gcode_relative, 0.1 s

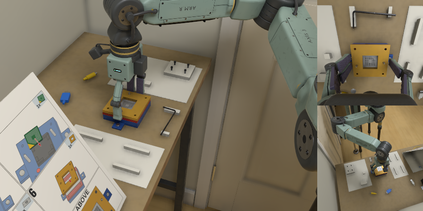R 626 -208 31, 0 0 -100, 24 97 0, 98. Base. Camera 494 461 594, 6 -76 -64, -99 -10 3

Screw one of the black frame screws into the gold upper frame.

G91 G1 X0.0 Y0.0 Z2.4 A0.0 B0.0 C0.0 S104.8
